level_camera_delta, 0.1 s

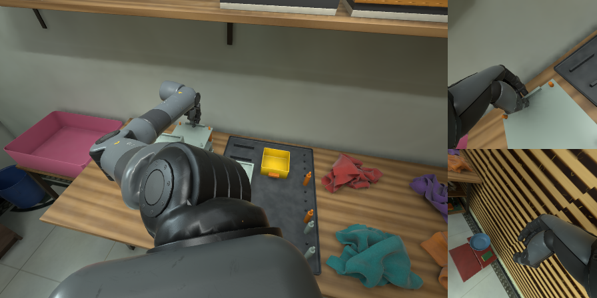R 420 413 -579, -1 100 2, 97 0 23, 28, tips 17 24 124, 25 69 125, 6 68 125, -13 41 67. L -127 590 747, 2 100 -6, -29 -5 -96, 5, tips 16 -36 124, 25 -58 124, 6 -57 125, -14 -43 56. Base. Head 80 45. Camera 749, 0 71 70, 100 0 0

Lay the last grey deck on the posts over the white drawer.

R500500500500500500499t500500499i500500500r500500499 L501483498501500500512t500509500i501491501m500491500r500501504 B500500500
